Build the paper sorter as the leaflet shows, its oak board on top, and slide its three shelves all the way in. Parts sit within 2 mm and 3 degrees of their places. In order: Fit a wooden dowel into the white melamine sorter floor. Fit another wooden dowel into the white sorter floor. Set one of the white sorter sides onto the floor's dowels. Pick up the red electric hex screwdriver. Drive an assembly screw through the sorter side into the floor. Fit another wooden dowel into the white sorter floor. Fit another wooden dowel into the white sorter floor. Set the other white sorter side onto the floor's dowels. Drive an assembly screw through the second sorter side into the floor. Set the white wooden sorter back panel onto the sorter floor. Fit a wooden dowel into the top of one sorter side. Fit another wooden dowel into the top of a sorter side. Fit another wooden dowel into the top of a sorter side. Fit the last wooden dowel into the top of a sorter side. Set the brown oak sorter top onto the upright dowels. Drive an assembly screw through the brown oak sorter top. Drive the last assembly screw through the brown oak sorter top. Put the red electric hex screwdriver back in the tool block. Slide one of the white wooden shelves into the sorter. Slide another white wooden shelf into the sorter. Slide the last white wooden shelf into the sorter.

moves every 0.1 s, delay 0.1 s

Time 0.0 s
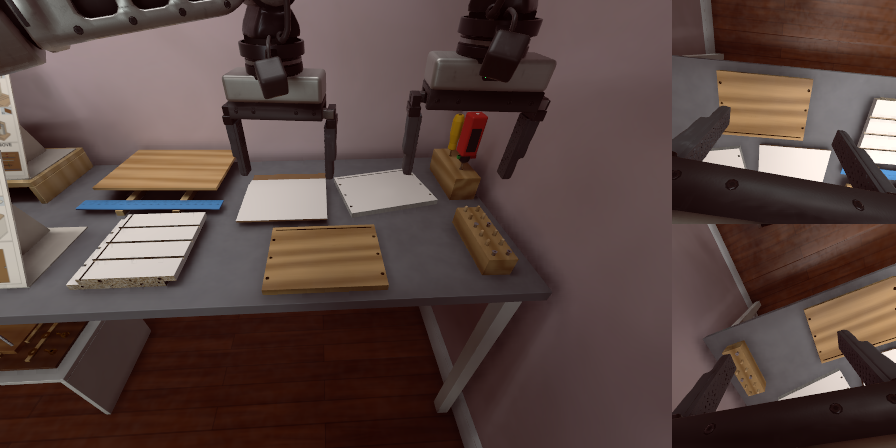C538 R540545331500600500401500510110e593502283 L485550341500600500400500510110e424506303 E505539

hold
E510498
E534491
E567483
E600474
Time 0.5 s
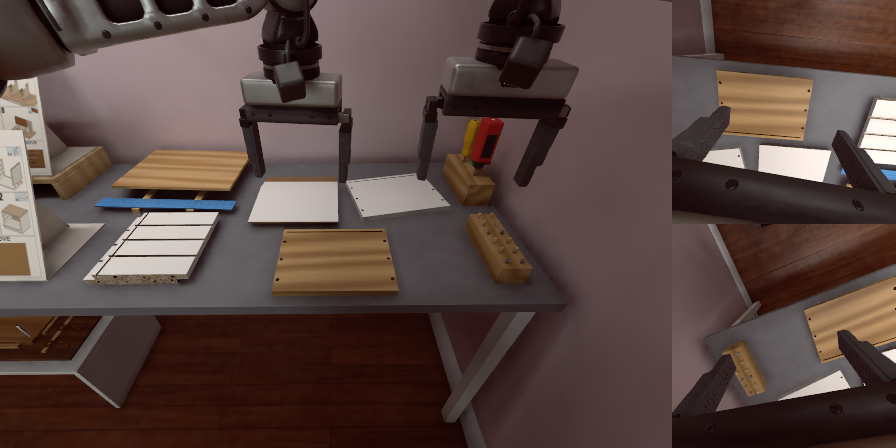C537 R548545327500600500402500517110e596502276 L493551342500600500402500517110e430506308 E509538

E622469
E629467
E619469
E593476
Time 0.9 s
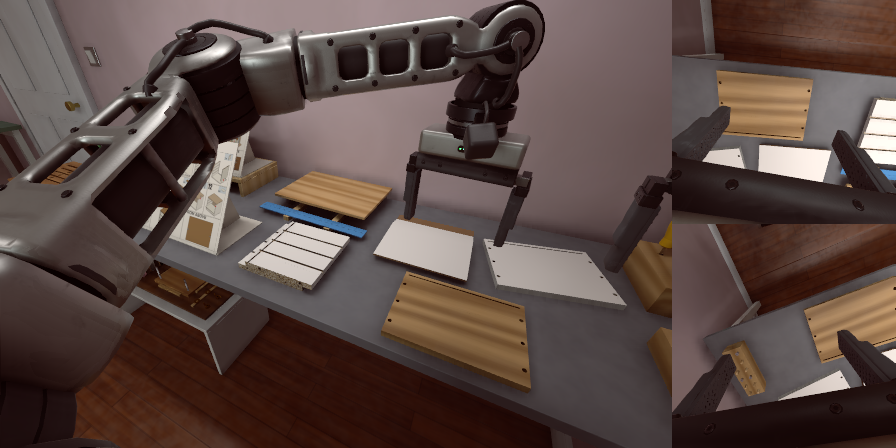C530 R590548291500600500422500563110e608505222 L549554330500600500422500563110e477509331 E538531

E557485
hold
hold
hold
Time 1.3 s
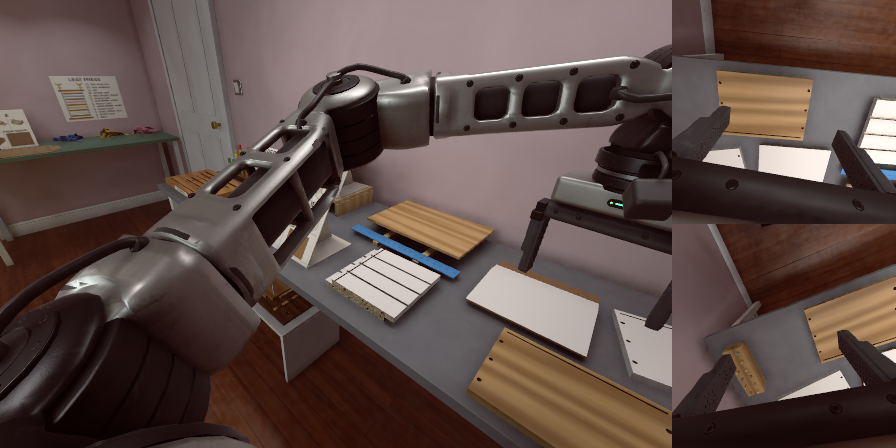C526 R603550266500600500441500580110e603507195 L573555314500600500440500580110e505511333 E553527

hold
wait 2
R500494500 L496500499
R499486499 L491500497
R498474498 L482500495
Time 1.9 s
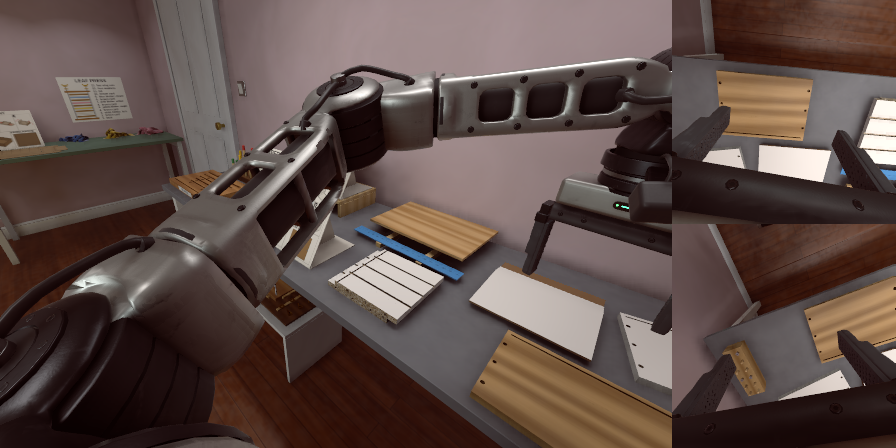C526 R603549266500600500441500581110e602506195 L573555313500600500441500581110e505511334 E553527

R497463495 L475500492
R494453491e487476498 L471499491
R491446487e479464494 L472499491
R488444484e472458490 L479500494
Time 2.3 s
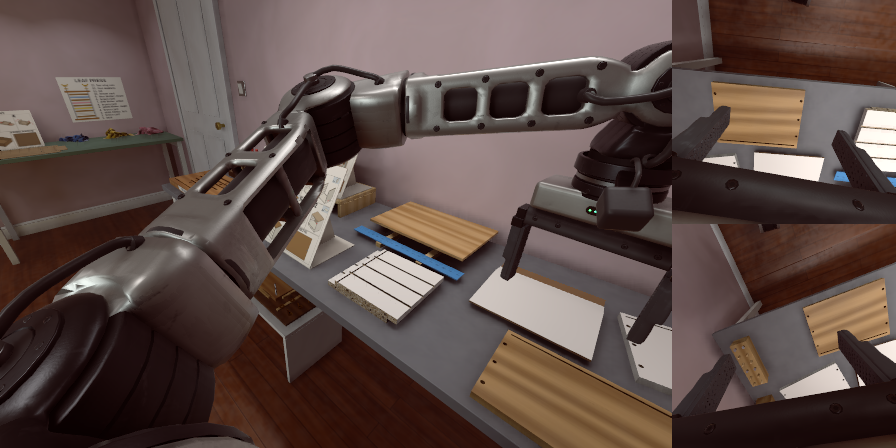C526 R602534264500600500441500581110e599500194 L564555310500600500441500581110e497510337 E553527

R487445481e470460489 L487500496
R486446479e470466489
R485448476e471471489
R484453476e471474489 L500500500
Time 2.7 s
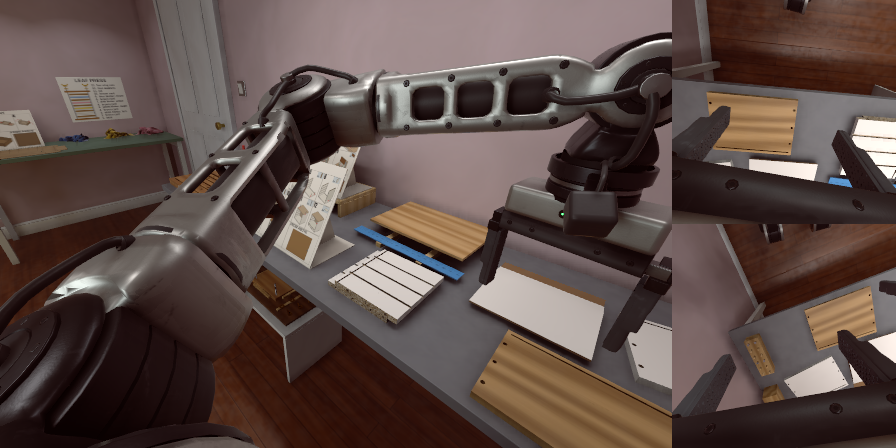C526 R596510256500600500441500581110e587483190 L557555309500600500441500581110e492510339 E553527

R483458476e461471488
R483465475e453470486
R482472474e453475484
R486487479e468485485
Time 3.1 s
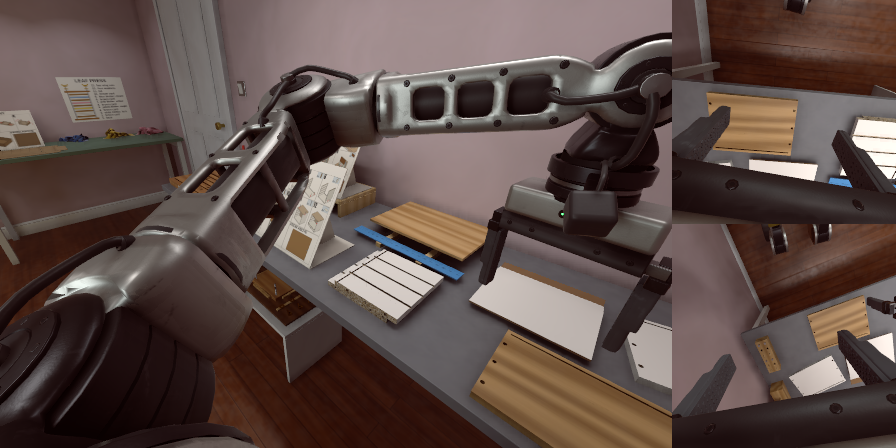C526 R589491245500600500441500581110e570471184 L557555309500600500441500581110e492510339 E553527

R493502489e489496487
R499508496
R500505499
hold
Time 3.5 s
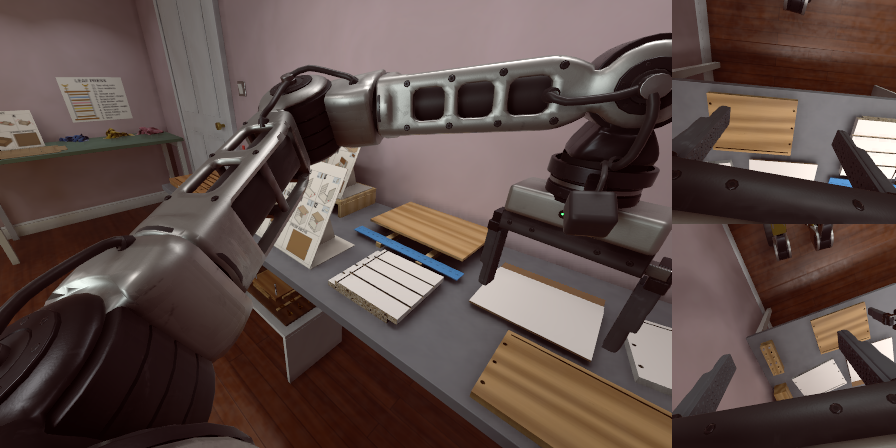C526 R585489239500600500441500581110e562467179 L557555309500600500441500581110e492510339 E553527

hold
hold
hold
hold
B500500495
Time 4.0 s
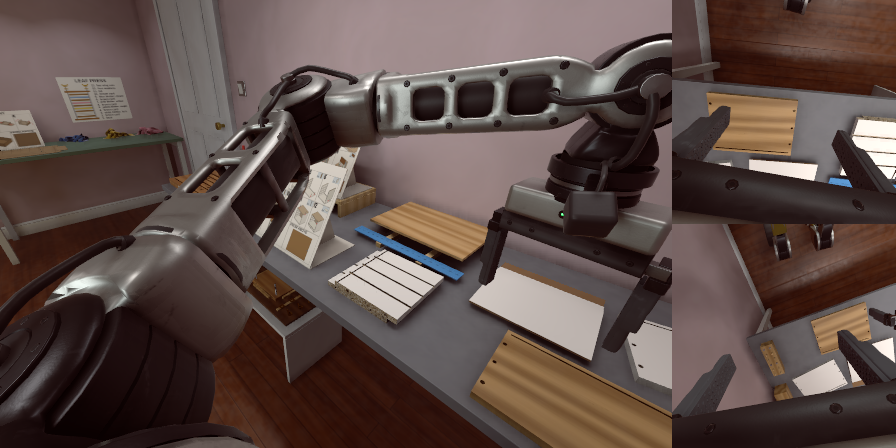C526 R585490239500600500441500581110e563467179 L557555309500600500441500581110e492510339 E553527

B500500488
B500500479
B500500471
L501500499 B500500463
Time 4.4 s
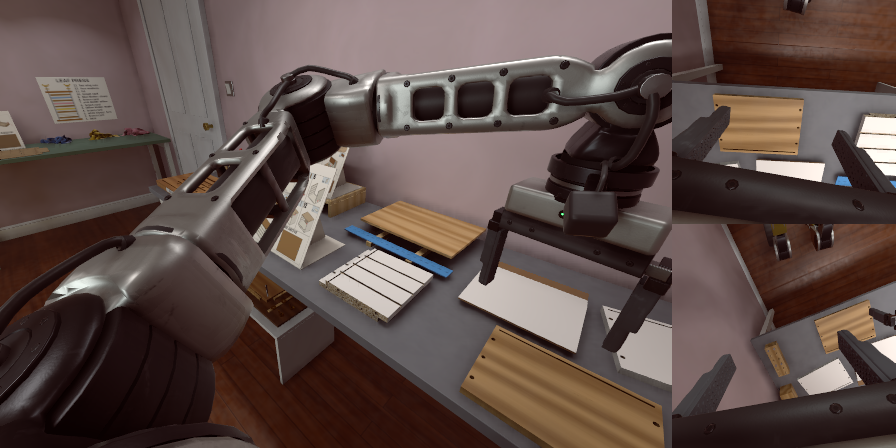C526 R585490239500600500441500581110e563467179 L557555309500600500441500581110e491510339 E553527

B500500456
B500500449
B500500442
R501500499 B500500437
